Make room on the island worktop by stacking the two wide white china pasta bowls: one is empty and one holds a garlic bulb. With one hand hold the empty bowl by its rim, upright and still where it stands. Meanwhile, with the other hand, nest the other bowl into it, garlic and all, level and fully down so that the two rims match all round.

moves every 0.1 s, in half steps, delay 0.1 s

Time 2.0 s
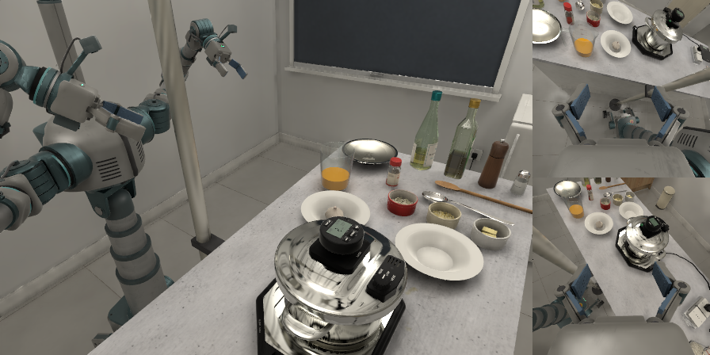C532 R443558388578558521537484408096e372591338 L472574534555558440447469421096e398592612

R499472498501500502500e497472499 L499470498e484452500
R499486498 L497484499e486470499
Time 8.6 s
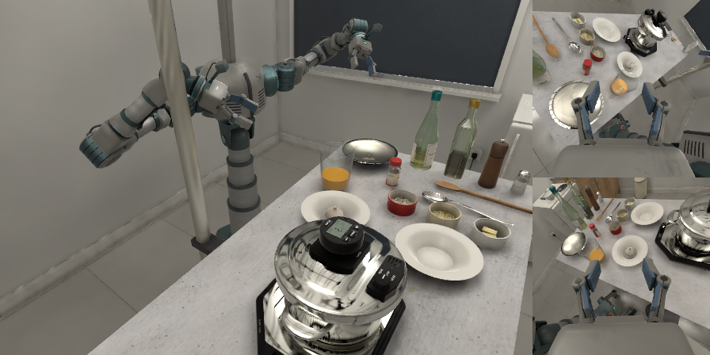C532 R487587464586551496482524405066e377605465 L585581556496548412412457481067e566587675

R505592539534498491490 L505536446488508512491
R505582544534496491500e457510533 L508536447490506511500
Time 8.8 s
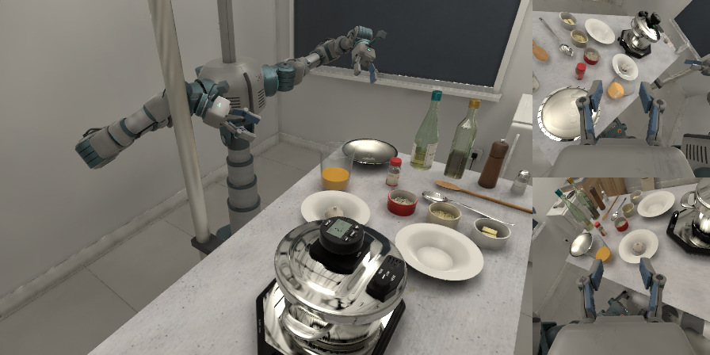C532 R487597468588547503483537409057e371609470 L586585550491543410413452486058e570588672

R506574545534494491490e469506526 L508534447491504512490
R507566547533494489500 L508534447492502514500
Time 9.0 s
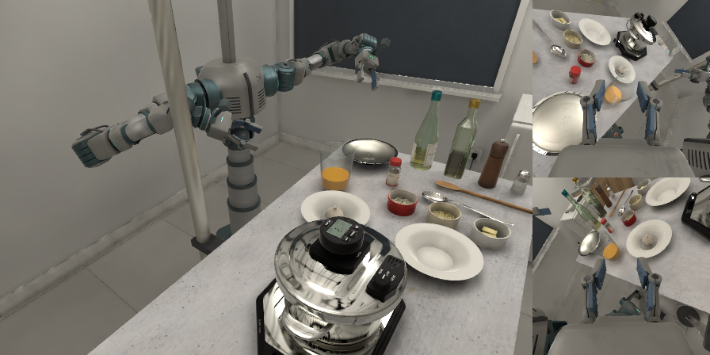C532 R488606473589544510486549414049e366610473 L587590544487540409415448490050e574590669

R508560544535496488490 L509536445492500514490
R507552540534498487500 L509536445495500515500
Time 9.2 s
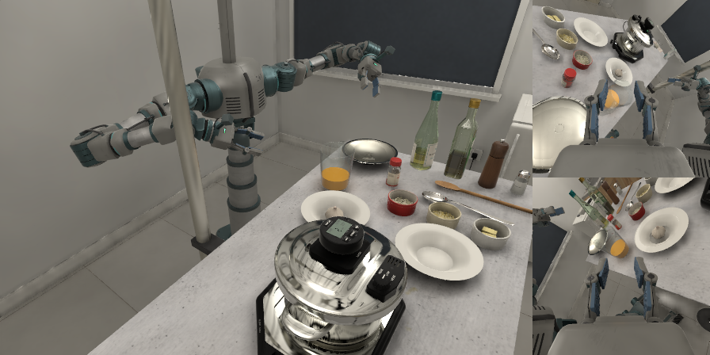C532 R489614478591538517490560421040e363611476 L589594538484536408418443492041e578591665

R509546534533498485491 L510536447498498515491
R510540529533500485500 L510534447499496517500
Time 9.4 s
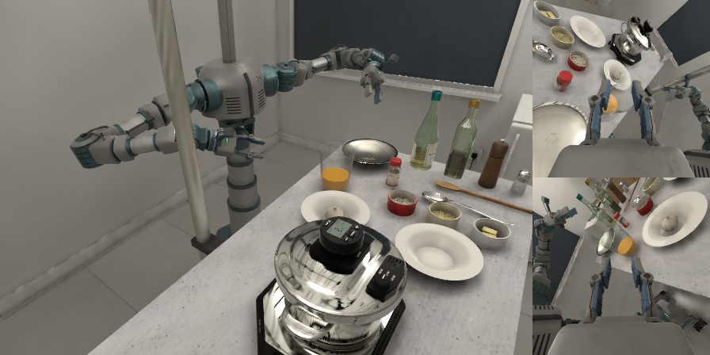C532 R491619482593531522494570429031e362612478 L590598532481534408421439493033e582593660

R512536523532504483500 L511534444500496519500
R510532517529506483500 L513534443501496518500
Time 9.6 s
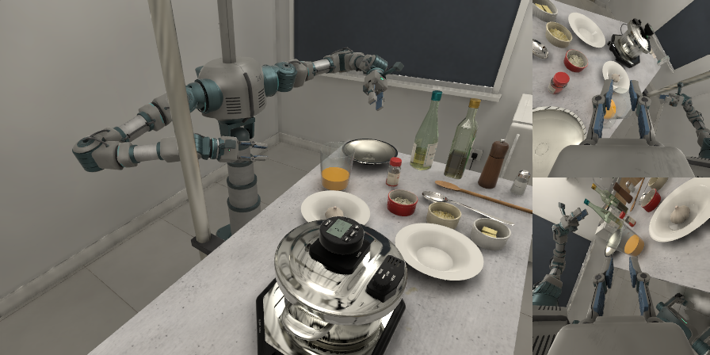C532 R492624484594522525498579439026e362616479 L591602526480532407426433493027e586596655

R511530510529508483500 L514534445501496518500
R512528504528512481500 L512534446501494518500
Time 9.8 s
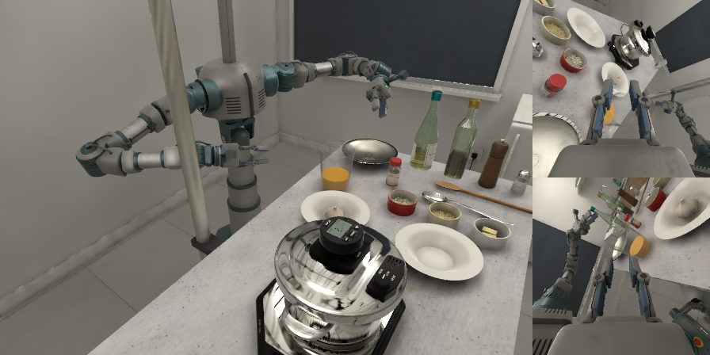C532 R494627486596513525502585448026e362621480 L593606519479531407431428491027e589599649

R513526499528516481500 L512532446504492519500
R514526492526518482500 L512532446506492518500
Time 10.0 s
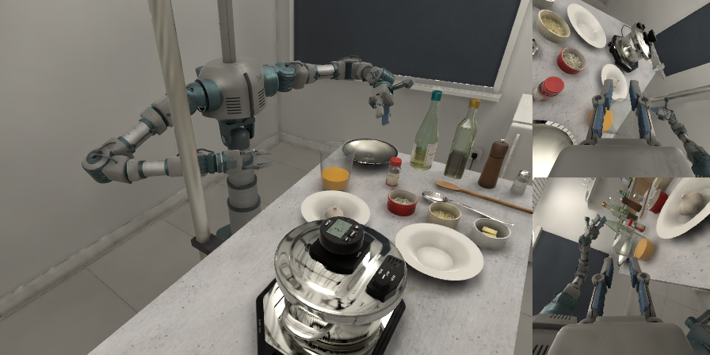C532 R495630486598504521506590457026e363629483 L595610513479531407436424489027e592602643

R514528489525520483500 L513532443506494518500e520520439
R515528486523520484500 L513530443507492519500
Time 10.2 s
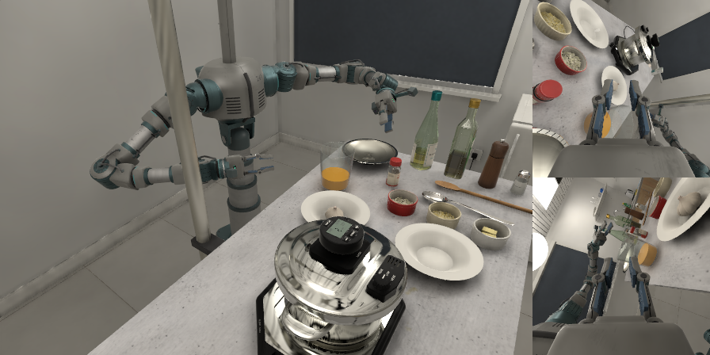C532 R497634485599495514509594466026e364638487 L596614507479531407442420486027e594605637

R518526483524524486500 L513528443507492519500
R519528482525526487500 L513530443509492518500
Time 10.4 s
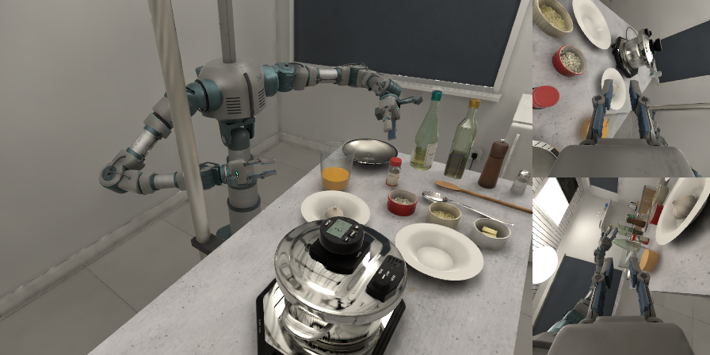C532 R499637483599489505512596474026e366647493 L598618500479532408449416483027e596607631

R522526482522526489500 L513530443509490518500
R525526480521528492500 L513532443507490516500
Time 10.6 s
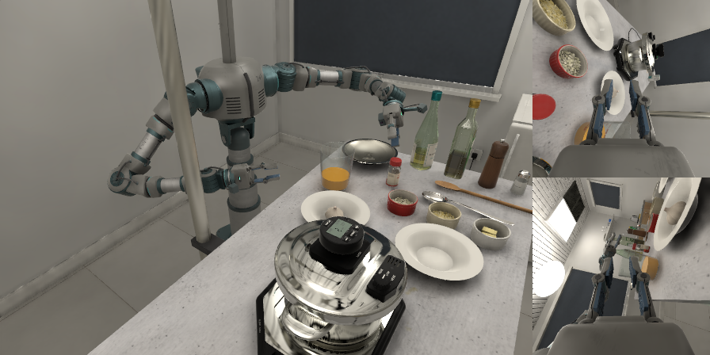C532 R502640481599484494514597481026e369654498 L600622494479533408455413479027e597609624

R527524479522528494500 L513530443509490515500
R528522481522528498500 L513530443511490514500
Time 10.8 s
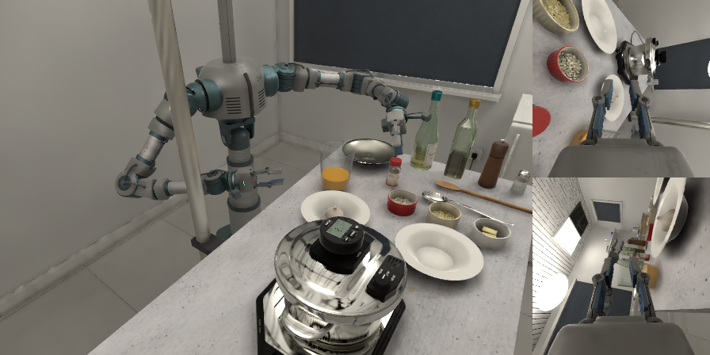C532 R505643478597482482515598487026e373660501 L601626488480535408462411475027e598611618

R531520482522528501500 L513530443509488515500
R533518485522528506500 L513532443511488514500
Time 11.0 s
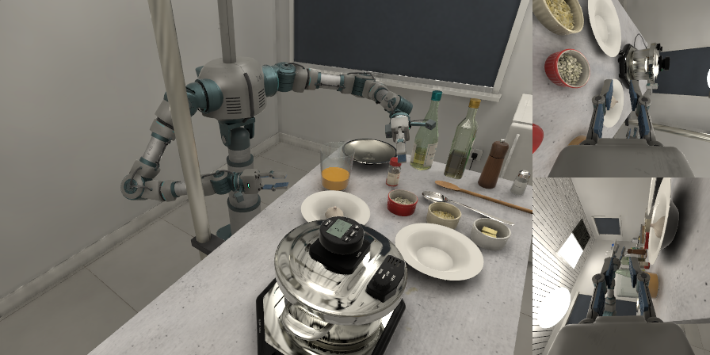C532 R508645476594484471515599494026e377663501 L603629481481537409468410470027e599612611

R535516488523526512500 L513532443511488514500
R532512495521524520500 L513532443512486512500
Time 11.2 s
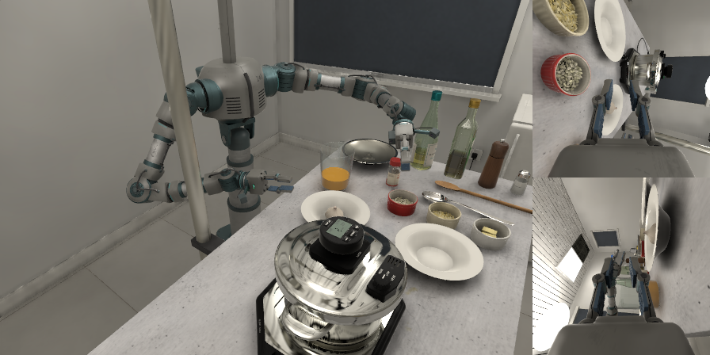C532 R512648474591489460513599501026e383665499 L605633475482540410475410465027e598613604

R528510500519520524500 L513532443513486511500
R517506506516518527500 L514534445513486511500
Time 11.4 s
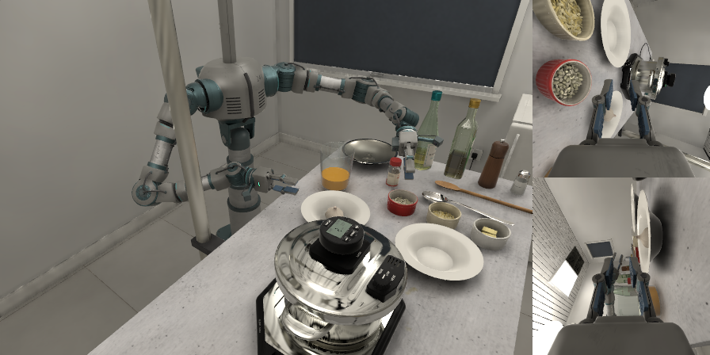C532 R516649474588499452505600508026e389665495 L606637468484543411481410460027e598613597

R508506509514514531500 L512536446514486508500
R498506513511512533500 L514534445516484507500
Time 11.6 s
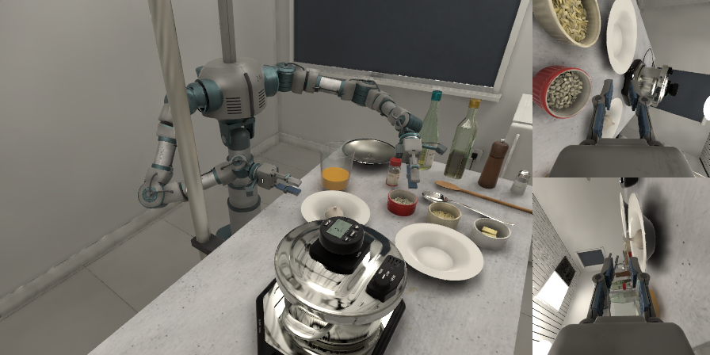C532 R518650474584511447495599514026e395665491 L608642462487547413487412455027e596613590

R492506514508510533500 L511532449515484505500
R489504513506506526500 L508526463511486503500
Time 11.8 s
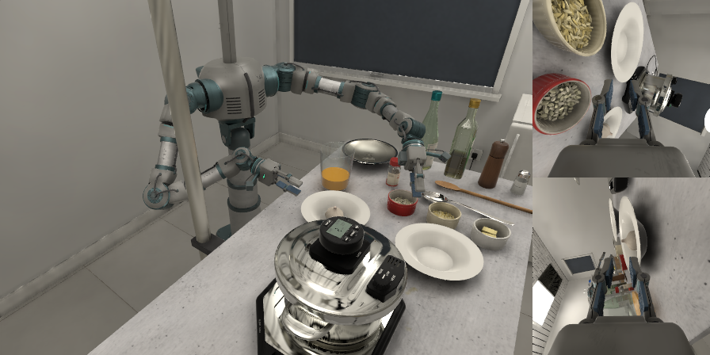C532 R518651476580523444484597517026e400665489 L610646456490551415492414449027e594613582

R490502506503502517500 L506514478505490501500
R493498504 L502504492503496501500
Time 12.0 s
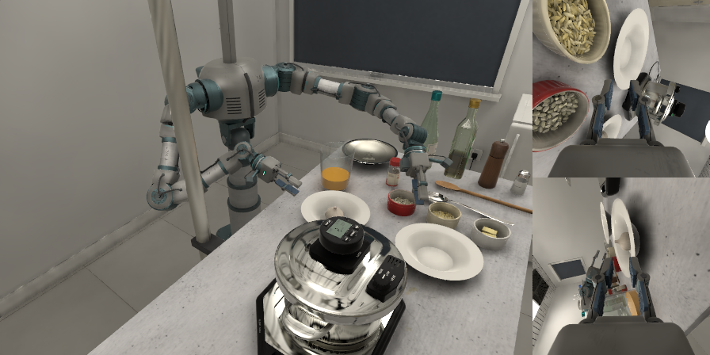C532 R517652477576531443476595520026e404664487 L611649452493554416495416446027e592613576

R497496502499502503500
hold
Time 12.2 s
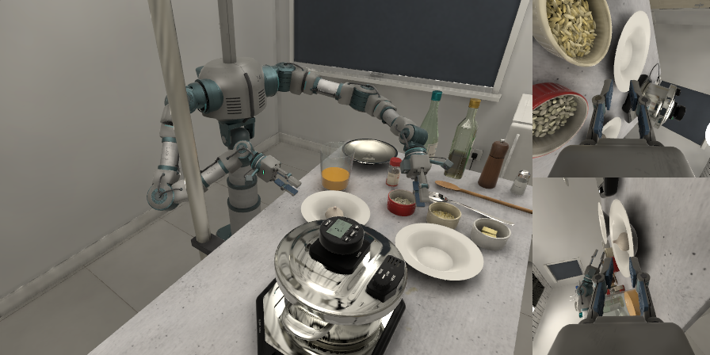C532 R517652477576533443474595520026e405664486 L611649451493555417496416445027e591613574

R498498501500500500500
hold
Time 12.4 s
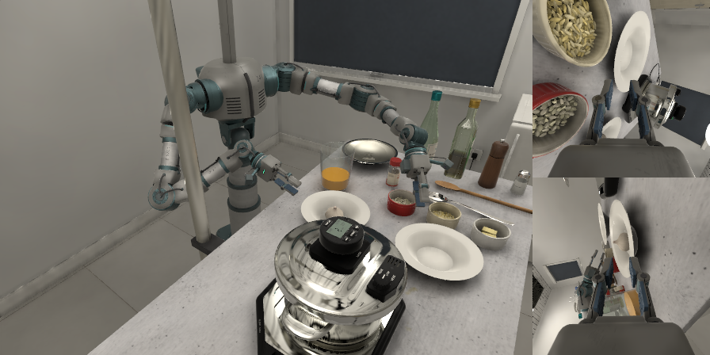C532 R517652477575533443474594520026e406664486 L611649452493555417496416445027e591613574

hold
hold
hold
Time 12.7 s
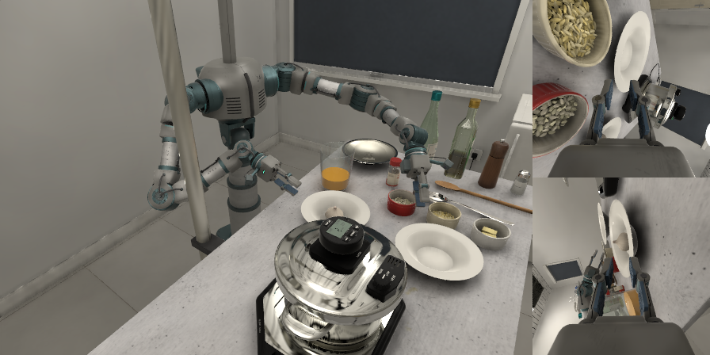C532 R517652477575533443474594520026e405664486 L611649452493555417496416445027e591613574

R498496501 L498494504
R497494502 L496492505
hold
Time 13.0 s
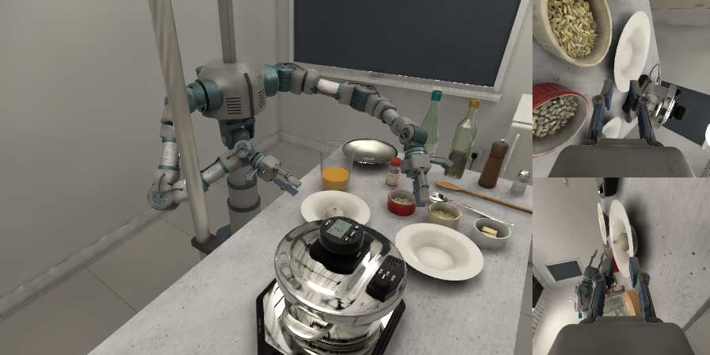C532 R517652477575533443474594520026e405664486 L611649452493555417496416445027e591613574

R498496501
hold
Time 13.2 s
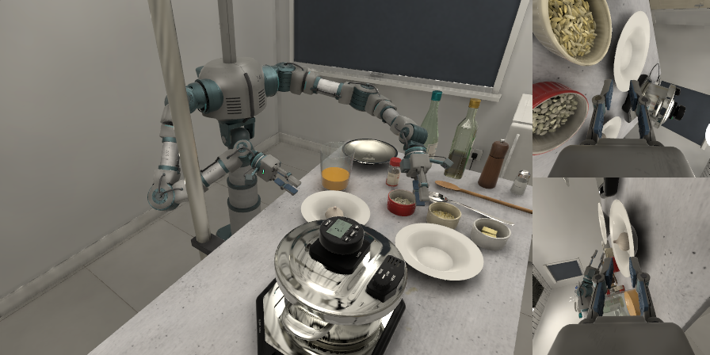C532 R516652477575533443474594520026e405664486 L611649452494555417496416445027e591613574

hold
R507512500498500497500 L498508492500500500497
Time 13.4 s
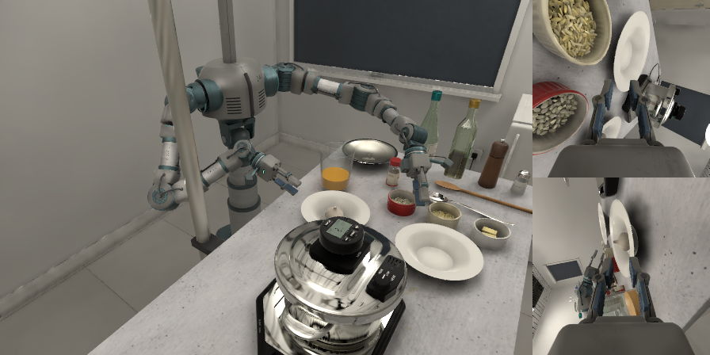C532 R517652477575533443474594520026e405664486 L611649452493555417496416445027e591613574

R519528500495500491497 L497522483
R527538498494500490500 L497532476
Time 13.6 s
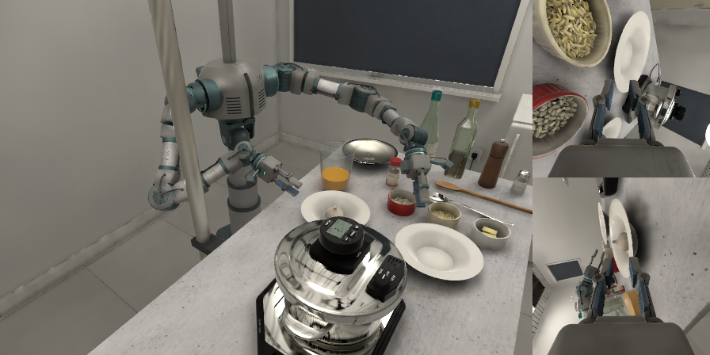C532 R518654477576531443475595519026e405664487 L611650451493555417496416445024e591613573

R531536493492500491500 L498532473
R531526489493500492500 L495526473
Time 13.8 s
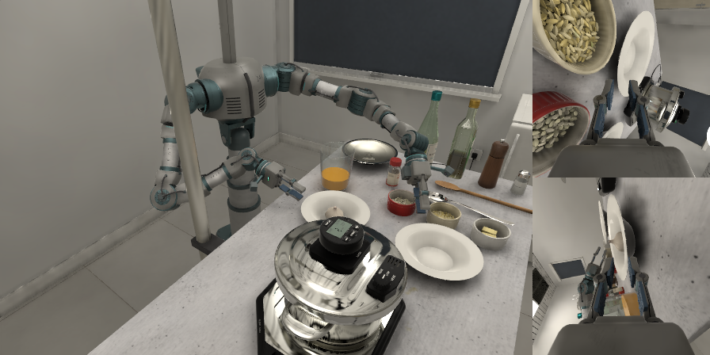C532 R521658476577527442479596516023e406667490 L611654448493555417496416445024e589615570

R529514485 L495522475
R526506485499500498500 L495512480
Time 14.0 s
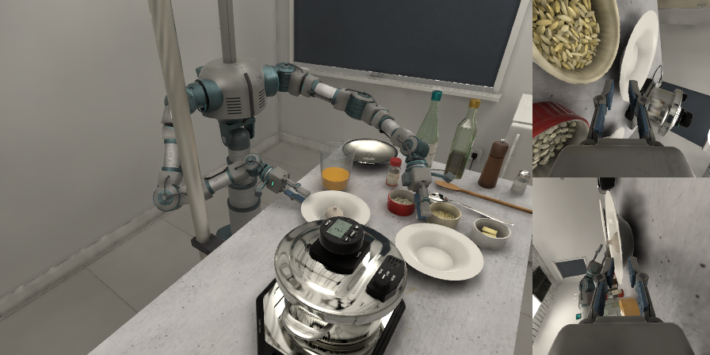C532 R525661475577524441481597514023e407668492 L611658445493555417496416445024e586618565

R520502486 L495508484500498500497
R511500491 L497504490
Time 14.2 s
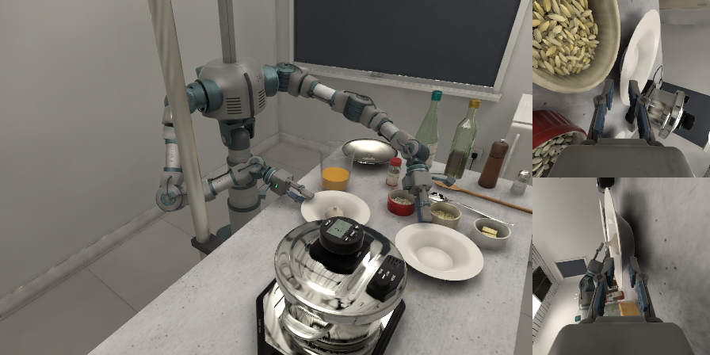C532 R528662473577523441481597514023e410669491 L611659442493555417496416445024e583619562

R505498497 L495500496
R500496500499500498500
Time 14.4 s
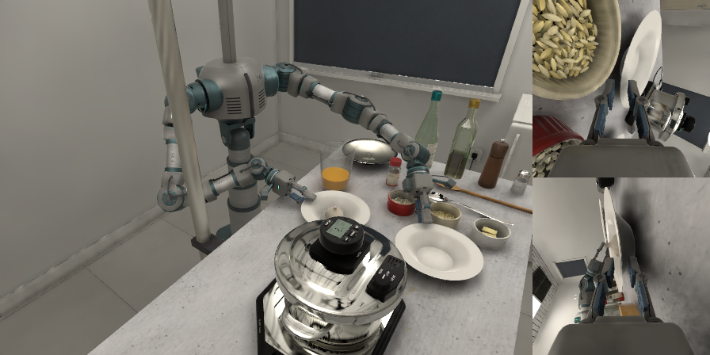C532 R529662472577523441481597514023e411669491 L611660441494555417496416445021e582619559

R498496501
hold
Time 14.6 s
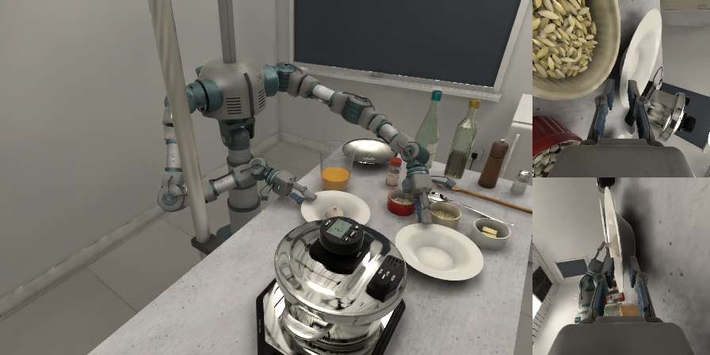C532 R529662472578523441482597514023e411669491 L611660441494555417496416445021e581619559

R498498501500500500477 L498496504500500500479
hold
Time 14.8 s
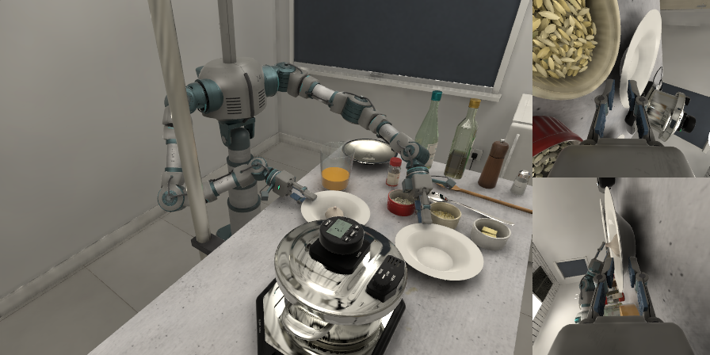C532 R529662472578522441482597514023e411669491 L611660441494555417496416445021e581619559

hold
hold
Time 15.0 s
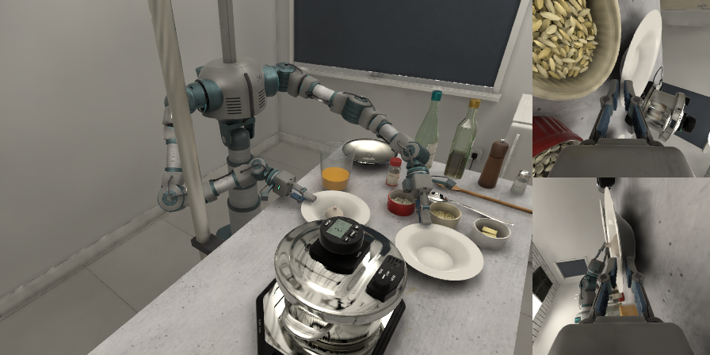C532 R529662472577523441482597514005e411669491 L611660441494555417496416445002e581619559

hold
hold
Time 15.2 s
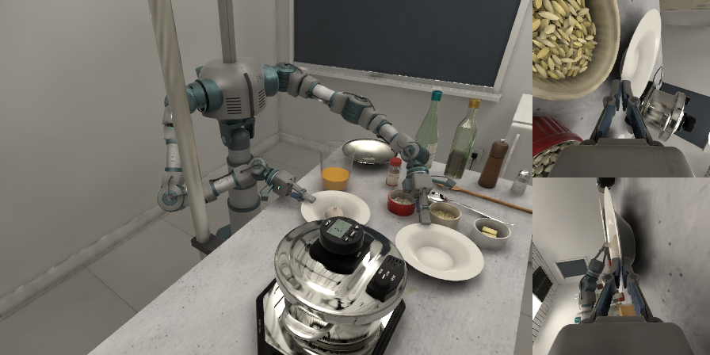C532 R529662472577523441482597514003e411669491 L611660441494555416496416446002e581619559

hold
R500490500499500498500
R500484500498500497500
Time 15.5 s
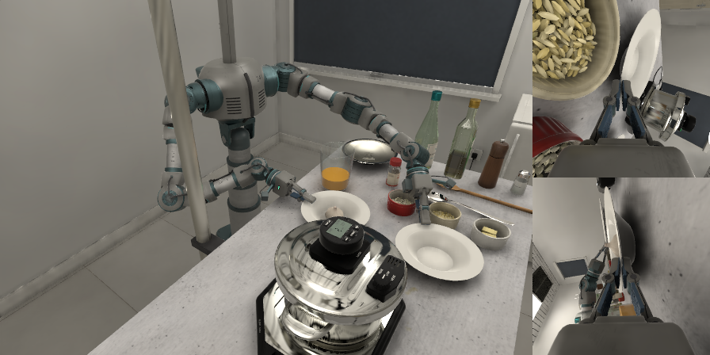C532 R529662472578523441482597514003e411669491 L611660441494555416496416446002e581619559

R503474498496500493500
R504466495492500491500e506494490
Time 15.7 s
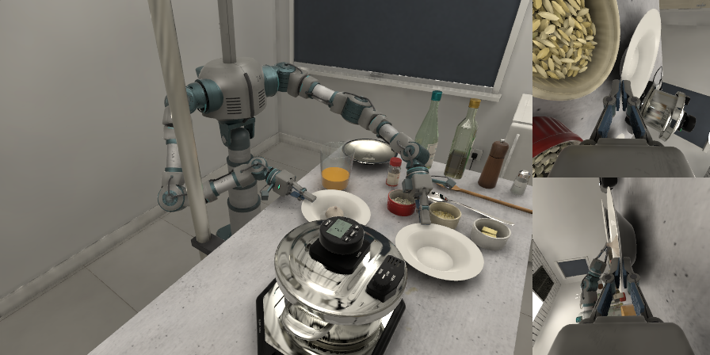C532 R530661472578521441483598513003e411669491 L611660441494555416496416446002e581619559

R504460495491500489500
R503456493490500487500
